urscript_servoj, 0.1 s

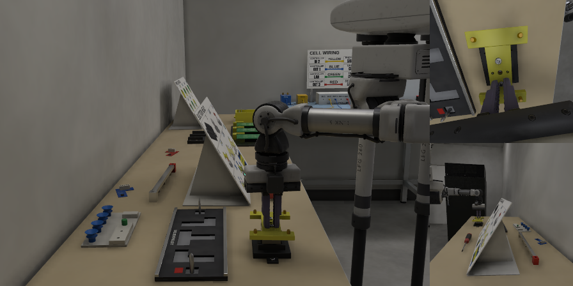R joints -78 95 87 130 84 89 59, 599 84 72, 1 1 -100, -93 36 0, 9. Torso joints 631. Base. Camera 1064 829 436, -40 -89 -21, -91 42 -2
servoj([-1.3639, 1.6661, 1.5128, 2.2667, 1.4697, 1.5565, 1.0351])
rq_move(233)
set_torso([0.631])
set_base([0.000, 0.000, 0.0000])

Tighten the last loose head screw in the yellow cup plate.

servoj([-1.3601, 1.6520, 1.5067, 2.2626, 1.4726, 1.5744, 1.4675])
rq_move(254)
